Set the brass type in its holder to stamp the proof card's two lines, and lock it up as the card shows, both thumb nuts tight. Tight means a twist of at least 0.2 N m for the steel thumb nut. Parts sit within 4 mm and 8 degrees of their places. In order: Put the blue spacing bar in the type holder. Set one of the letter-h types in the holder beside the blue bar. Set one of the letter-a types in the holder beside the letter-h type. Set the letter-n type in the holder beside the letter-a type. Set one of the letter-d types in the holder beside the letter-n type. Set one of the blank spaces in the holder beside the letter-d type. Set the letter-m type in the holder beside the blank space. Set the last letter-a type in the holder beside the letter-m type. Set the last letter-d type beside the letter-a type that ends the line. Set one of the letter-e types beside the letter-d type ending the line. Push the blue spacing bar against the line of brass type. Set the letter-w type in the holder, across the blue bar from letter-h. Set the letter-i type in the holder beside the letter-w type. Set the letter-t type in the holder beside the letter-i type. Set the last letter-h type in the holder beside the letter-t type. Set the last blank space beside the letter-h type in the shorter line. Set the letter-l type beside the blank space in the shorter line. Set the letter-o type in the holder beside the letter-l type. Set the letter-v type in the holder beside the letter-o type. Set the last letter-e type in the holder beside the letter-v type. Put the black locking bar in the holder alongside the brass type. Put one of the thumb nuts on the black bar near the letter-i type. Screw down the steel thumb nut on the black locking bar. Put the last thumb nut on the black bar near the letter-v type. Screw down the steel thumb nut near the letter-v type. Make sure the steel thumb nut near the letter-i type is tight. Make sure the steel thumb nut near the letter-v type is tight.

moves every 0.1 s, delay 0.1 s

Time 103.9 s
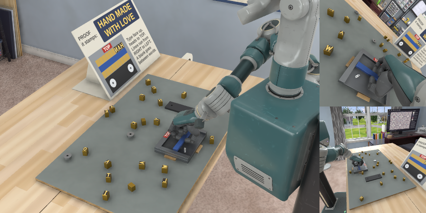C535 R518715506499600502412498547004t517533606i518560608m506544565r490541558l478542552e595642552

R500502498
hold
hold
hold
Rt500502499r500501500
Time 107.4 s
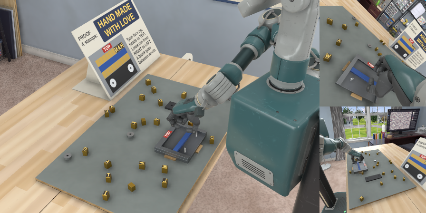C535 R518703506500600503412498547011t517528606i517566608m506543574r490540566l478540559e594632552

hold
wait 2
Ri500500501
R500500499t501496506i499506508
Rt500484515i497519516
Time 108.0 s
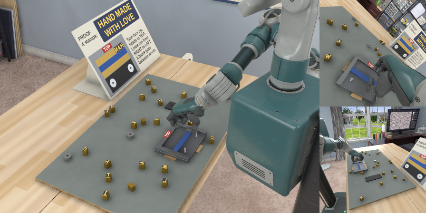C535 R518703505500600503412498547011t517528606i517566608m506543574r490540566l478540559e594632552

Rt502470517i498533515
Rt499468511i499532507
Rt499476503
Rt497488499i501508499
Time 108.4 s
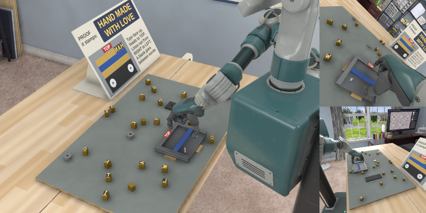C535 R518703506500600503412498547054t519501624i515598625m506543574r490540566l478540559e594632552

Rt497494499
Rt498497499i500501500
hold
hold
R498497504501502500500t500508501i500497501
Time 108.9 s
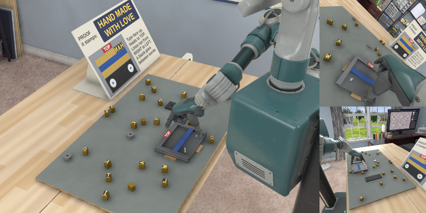C535 R518703506500600503412498547072t515488623i515606624m506543574r490540566l478540559e594632552

R495495511500505500500t500514502i500491502
R493495520500508500500t500516501i500489501
R492497524500510500500t500513501i500488501
R491498527500511500500t500511500i500488500
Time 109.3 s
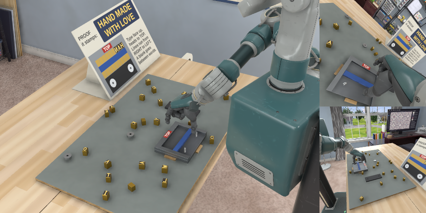C535 R516702510500600503415498553055t515500625i515597625m506543574r490540566l478540559e595631552

R490499527500511500500t500513500i500488500
R490499526500510500500t500513500i500489500
R490499526500510500500t500511500i500488500
R490499527500510501500t500509500i500488500
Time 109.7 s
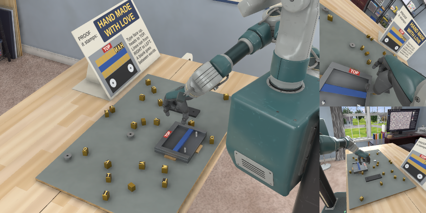C535 R512701523501600503425499566031t515517625i515581625m506543574r490540566l478540559e596631552

R491499527500511501500t500499500i500495500e500497500
R491500526500511500500t500504499i500495499m500500499r500500499l501500499
R490499526500510500500t500501500i500498500m500501500r500500501l501500500
R490499527500510500500t500501500r500500501
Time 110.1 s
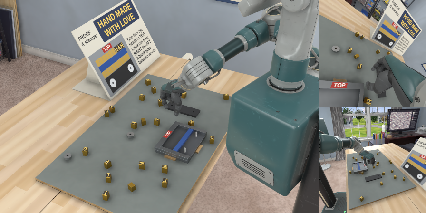C535 R508701535501600502436499577021t515521624i515572625m506543574r490540565l479540559e596630552

R491499527500511500500t500504499i500495499m500500499r500500499l500500499
R491500527500511501500t500502500i500497500m500499500r500500499l500500501
R490500526500510501500t500504499i500496499l500499500
R491500526500510500500t500500501i500501501m500500501r500500501
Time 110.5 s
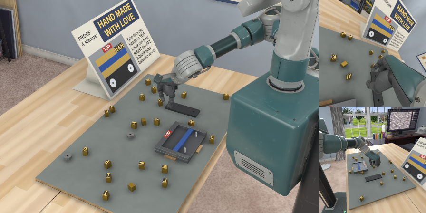C535 R504701546500600501448499585016t515525624i515569625m506543574r490540565l479539559e593630552

R491500526500510500500t500502500i500498500m500501500
R491502527501511501500t500506499i500494499m500500498r500500498l500501498
R491503525501510501500t500499500i499500500m500501500r500500501l500500501
R493505518500508500500t500498500m500500501r500500501l500500501
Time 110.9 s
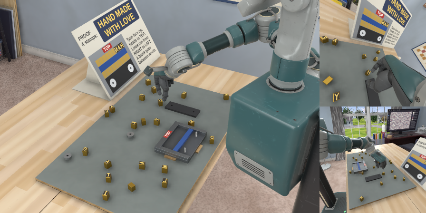C535 R500702558500600501461499592011t515528624i515565625m506543573r490540565l479539558e590631552

R496507510500506500500i500504501r500500501
R498505503i500501500
hold
R500499499
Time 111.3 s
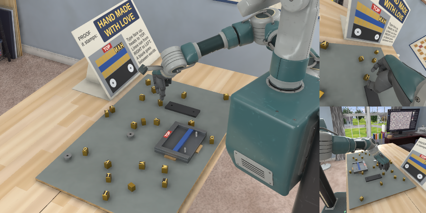C535 R499704562500600500468500595016t515525624i515569625m507543574r490540566l478539560e587633551

hold
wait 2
R500507500
R501515501
R501519501
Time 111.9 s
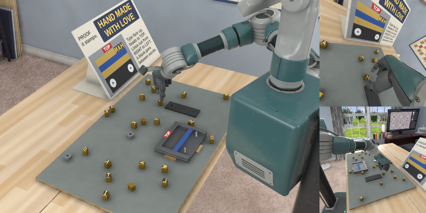C535 R499706563500600500467500595016t515525624i515569625m507543574r490540566l478539560e587633551

R500515500
R500508499
hold
hold
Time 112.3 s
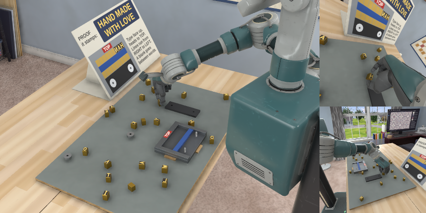C535 R499711563500600500468500595016t515525624i515569625m507543574r490540566l478539560e586636551

Rt500502500i500498500
Rt500504500i500492500
Rt500504500i500496500
Rt500504500i500495500
Rt500504500i501496500
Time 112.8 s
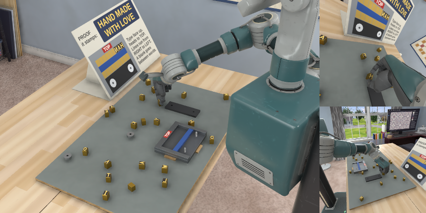C535 R499711563500600500467500595010t515529624i515563625m507543574r490540566l478539560e586636551

hold
Rt499504500i500497500
Rt500502499i500497499m500500499
Rt501506498i501493497m500500497r500500497l501500497
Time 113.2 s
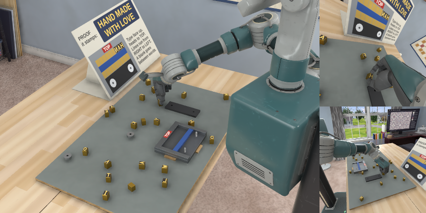C535 R499711563500600500468500595007t515531625i516561626m507543574r490540566l478539560e586636551

hold
Rt501508498i501493498m500500497r500500497
Rm500500497r500500497l501500497
Rm500500497r500500497
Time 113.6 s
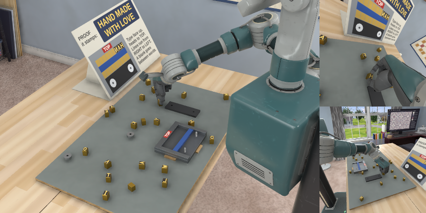C535 R499711563500600500468500595006t515531624i516560625m507544571r490540563l479539557e586636551

Rm500500497
Rm500500497r500501497l500501498
hold
Rm500500497
hold
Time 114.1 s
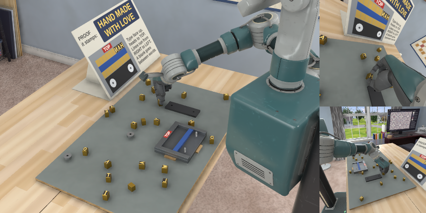C535 R499711563500600500468500595006t516531624i516560625m507544567r490541559l479540553e586636551

Rm500501498r500501499l500501499
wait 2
R500485498
R501472496500498500500
R506466483500490500500
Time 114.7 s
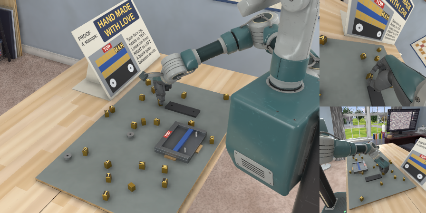C535 R499710563500600500468500595006t516531624i516560625m507545565r490542558l479541552e586635551

R512472467501482500500e521482501
R517482454501478500500
R519492448500477499500
R520499446500476499500
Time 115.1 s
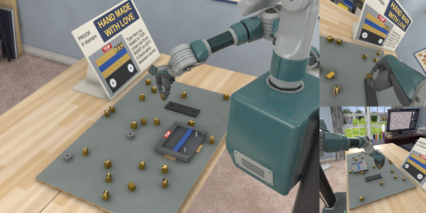C535 R503698552500600502449498586006t516531624i516560625m507545565r490542558l479541552e594629552

R520501446500476499500
R520504446500476500500
R519508449500477500500
R514513462500481500500
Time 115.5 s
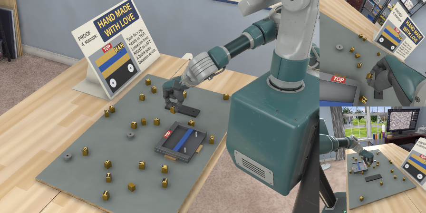C535 R511699531500600503423498564006t516531624i516560625m507545565r490542558l479541552e602629552

R508516478500487499500
R503512491500493499500
R500505497
hold
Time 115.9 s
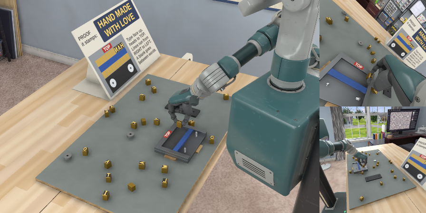C535 R516704520500600503412499547006t516531624i516560625m507545565r490542558l479541552e604632552

hold
R501503502499500500500
R502508505
R503509504e505500500
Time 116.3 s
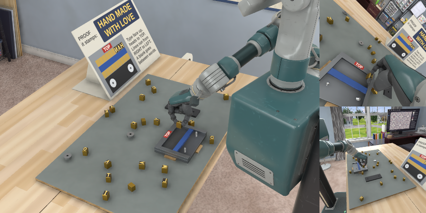C535 R515705521500600502412499547006t516531624i516560625m507545565r490542558l479541552e605633552

R502507501e502500499
R500503500
R500502501
hold
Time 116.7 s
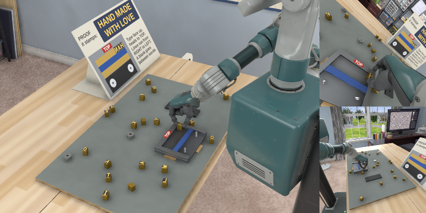C535 R516708522500600502412499547006t516531624i516560625m507545565r490542558l479541552e606633551

hold
hold
Rt500503499i501496499
Rt500499500i500499500
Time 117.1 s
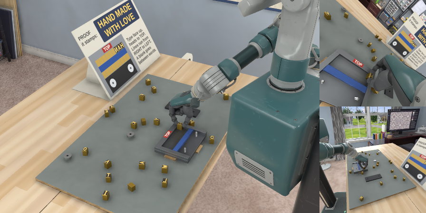C535 R516708523500600502412499547006t516531624i516560625m507545565r490542558l479541552e606633551

Ri500501500
Rt500499500i499502500
Rt500498500i500502500
hold
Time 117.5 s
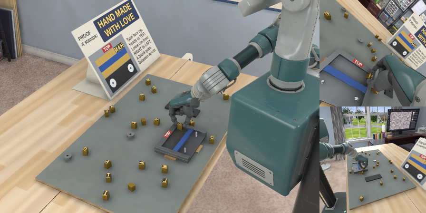C535 R516708523500600502412499547008t515530624i516561625m507545565r490542558l479541552e606633551

Rt500499500i500502500
Ri500502500m500499505r500500503l500500503
Rm500500504r500500504l500499503
R500497498i500502500m499501504r500499503
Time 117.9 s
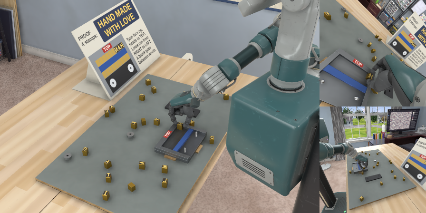C535 R516708523500600502412499547011t515528624i516564625m507544567r490541559l479541554e606633551

R500493498m499501504r500500502l500500502
R500487498m500500502r500500502l500500502
R497485494500499500500t500497500i500503500m500500502
R491485485500497500500i499503500m500500502r499500502l500500502
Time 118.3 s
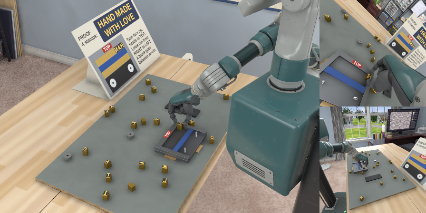C535 R516705523500600502412499547012t515528624i516566625m506545571r490541563l478540557e607632551

R482488472500494500500r499500502
R474493461500492500500
R470497455500491500500m500499501
R469500453500490500500r500499501l501499501e445500495
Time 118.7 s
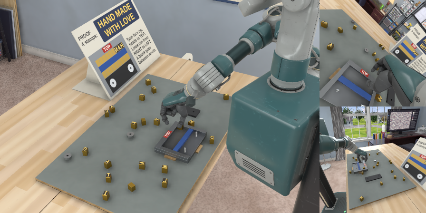C535 R508701511500600502408499539016t515525624i515569625m506545573r490541565l478540558e596630552

R469500452499490500500m500499501
R469500453499490500500
R469501453500491500500m500500501
R469502453500491500500
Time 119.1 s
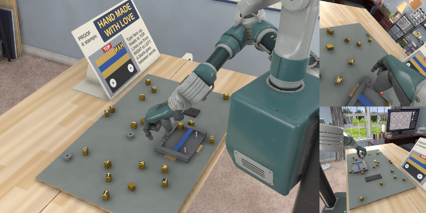C535 R496701492500600501403500525016t515525624i515569625m506544574r490540566l479539559e573631549

R474505459500492500500
R482509471500493500500
R491509484
R497506493499498501500
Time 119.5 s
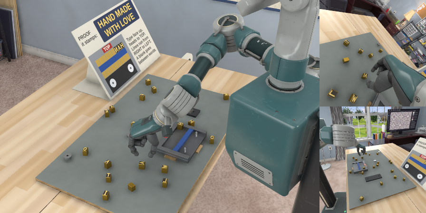C535 R486704478501600501401500515016t515525624i515569625m506544574r490540566l479539559e556634542

hold
hold
hold
R498507499
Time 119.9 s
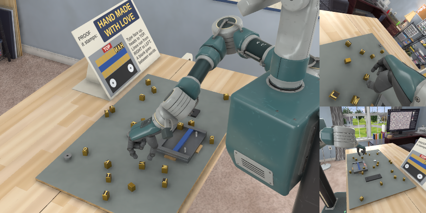C535 R486705477500600500401500514016t515525624i515569625m506544574r490540566l479539559e555635541

R497514500
R498517500
R499514499
R500508499
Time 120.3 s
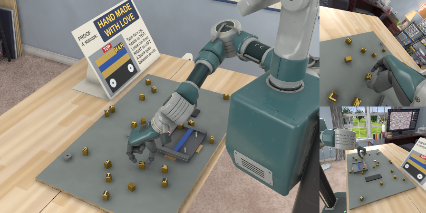C535 R485710477500600500401500514016t515525624i515569625m506544574r490540566l479539559e554638541

hold
hold
R500500498t500502500i500497500
Rt500507500i500495500
Rt500504500i500494500
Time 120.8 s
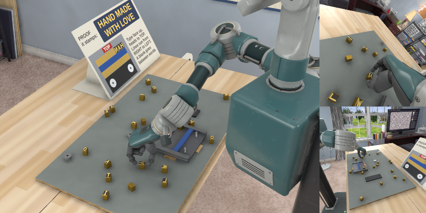C535 R485711477500600500401500514016t515525624i515568626m506544574r490540566l479539559e554640541

Rt500504500i501494500
Rt500503500i501495500
hold
Rt500500499i500498499
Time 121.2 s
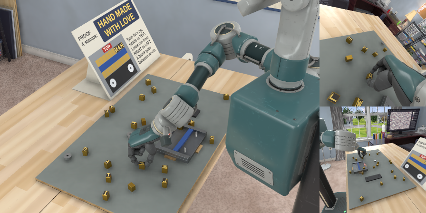C535 R485711477500600500401500514007t515530624i516562626m506544574r490540566l479539559e554640541

Rt500504499i500494498m500500498r500500499l500500499
Rt501506498i501493497m500500497r500500497l500500497
Ri501494498
Rm500500497r500500497
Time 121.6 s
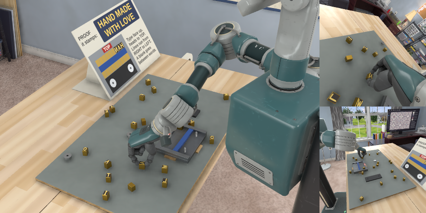C535 R485711477500600500401500514007t515530624i516560625m506544573r490540565l479539559e554640541

Rt500507499m500500497r500500497l501501498
Rm500500497l501501498
R500497499m500500497r500500497l501501498
R500485499m500500497r500501497l500500498
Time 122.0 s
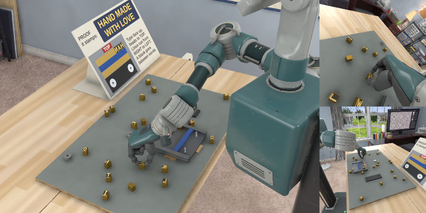C535 R485711477500600500401500514006t515531624i516560625m506544569r490540561l479540555e554640541

R502473501500501500500
R511469514501505499500t501506498m500500497l500501498
R522473529501509499500
R530482541500511500500r500501499e545482519
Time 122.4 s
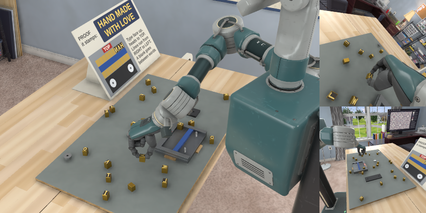C535 R486703479500600501401500517006t515531624i516560625m507544566r490541558l478540553e557634542

R534492546500511500500e553488519
R535499548501511499500e556494516
R534501547501510499500
R533503546501510499500
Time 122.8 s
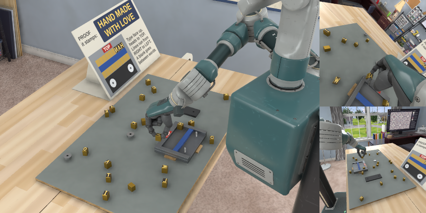C535 R500698498500600501405500532006t515531624i516560625m507544565r490542557l478541552e577629550

R532506544501510499500
R524512531501509499500
R514516517500506499500
R504512506500503499500
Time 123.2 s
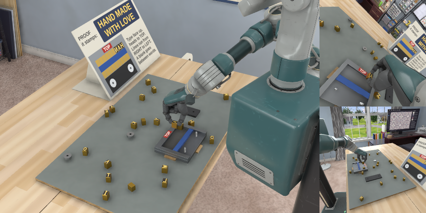C535 R512701516501600502410500545006t515531624i516560625m507544565r490542557l478541552e598630552

R501505501
hold
hold
hold
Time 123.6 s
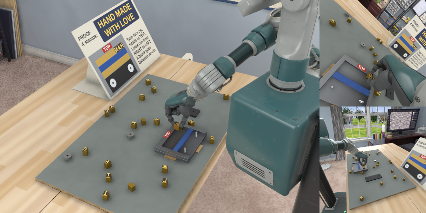C535 R513704518502600501412501547006t515531624i516560625m507544565r490542557l478541552e600632552

R501504501500501500500
R502508504
R502510503500501500500
R501508501
